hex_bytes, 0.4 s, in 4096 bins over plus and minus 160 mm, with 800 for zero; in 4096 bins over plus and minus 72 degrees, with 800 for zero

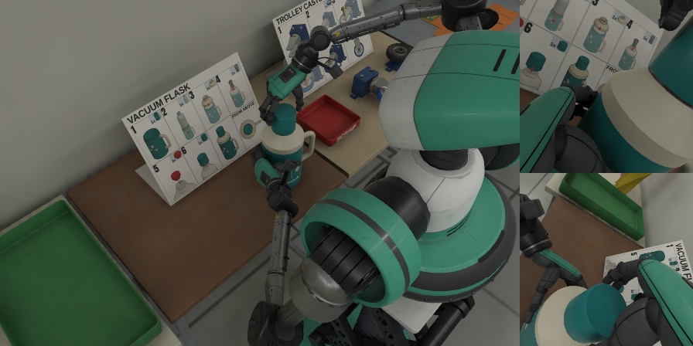R 51 861 887, -1 100 0, -87 -1 -49, 81, tips 15 -1 124, 24 95 125, 7 95 125, -10 40 65, -22 39 58. L 41 1010 864, 44 36 82, 88 1 -48, 96, tips 14 12 123, 21 -110 121, 4 -108 125, -12 -105 122, -28 -104 103. Base. Camera 1130, -1 78 62, 100 2 0

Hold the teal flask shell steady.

7ED8037FD7F28143302758008008008008008008008008008008008008008008008008008008008008000A8800800800800800800800800800800800800800800800800800800
